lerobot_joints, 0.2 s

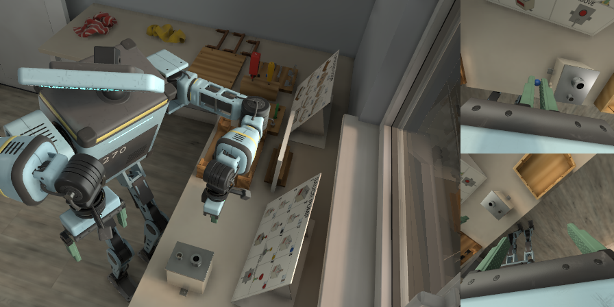R joints 0 141 39 91 136 -93 30, 450 -309 455, 0 0 -100, 0 -100 0, 110. L joints 113 20 -87 95 91 -93 99, 481 49 195, 0 0 -100, 41 -91 0, 11. Torso joints 446. Base. Camera 935 -489 1234, -42 54 -72, 74 67 7
{"right_j1.pos": -0.4, "right_j2.pos": 141.2, "right_j3.pos": 39.2, "right_j4.pos": 91.1, "right_j5.pos": 136.3, "right_j6.pos": -93.3, "right_j7.pos": 30.3, "right_grip.pos": 100, "left_j1.pos": 112.7, "left_j2.pos": 20.0, "left_j3.pos": -87.2, "left_j4.pos": 95.1, "left_j5.pos": 91.0, "left_j6.pos": -93.0, "left_j7.pos": 99.4, "left_grip.pos": 10, "t1.pos": 445.7, "forward.pos": 0.0, "left.pos": 0.0, "turn_left.pos": 0.0}

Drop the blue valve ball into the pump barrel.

{"right_j1.pos": -0.4, "right_j2.pos": 141.2, "right_j3.pos": 39.2, "right_j4.pos": 91.1, "right_j5.pos": 136.3, "right_j6.pos": -93.2, "right_j7.pos": 30.3, "right_grip.pos": 100, "left_j1.pos": 111.8, "left_j2.pos": 9.3, "left_j3.pos": -87.3, "left_j4.pos": 83.1, "left_j5.pos": 89.3, "left_j6.pos": -92.6, "left_j7.pos": 98.7, "left_grip.pos": 8, "t1.pos": 445.8, "forward.pos": 0.0, "left.pos": -0.1, "turn_left.pos": 0.0}
